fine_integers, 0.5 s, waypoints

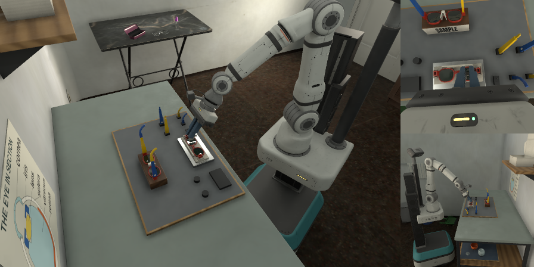R 446 -263 75, 50 -22 -84, -40 -92 1, 9. Base. Camera 987 247 741, -57 -48 -67, -65 76 0
44609,-26295,7509,28400,-5876,8378,863,0,0,0

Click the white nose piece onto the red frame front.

46473,-23838,6362,28440,-5894,8423,0,-5,0,0
